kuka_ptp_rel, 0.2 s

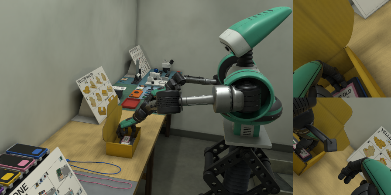R joints 13 63 -20 132 38 -61 35, 450 -209 956, 16 4 -99, 95 26 17, 55, tips 15 11 124, 23 82 126, 6 82 125, -10 41 65, -22 39 59. L joints 86 9 -113 75 45 -59 92, 561 -39 831, 2 0 -100, -100 -4 -2, 31, tips 13 -21 124, 23 -67 125, 5 -68 125, -10 -43 56, -22 -42 51. Torso joints 298. Base. Camera 205 1251 1540, 18 -92 -33, -97 -22 6

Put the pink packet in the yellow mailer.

R: PTP_REL {A1 4.14, A2 -4.22, A3 -2.75, A4 -0.44, A5 -3.06, A6 -3.66, A7 0.74}
R: GRIP(45.4)
R: SET_thumb({thumb_x 0.0, thumb_y 1.4, thumb_z 0.0})
R: SET_index({index_x 0.0, index_y 0.5, index_z 0.0})
R: SET_middle({middle_x 0.0, middle_y 0.5, middle_z 0.0})
L: PTP_REL {A1 0.24, A2 0.18, A3 0.19, A4 0.27, A5 0.21, A6 -0.16, A7 -0.21}
L: GRIP(24.6)
L: SET_thumb({thumb_x -2.1, thumb_y 31.1, thumb_z 9.0})
L: SET_index({index_x 1.2, index_y -17.0, index_z 5.0})
L: SET_middle({middle_x 0.0, middle_y -16.1, middle_z 6.0})
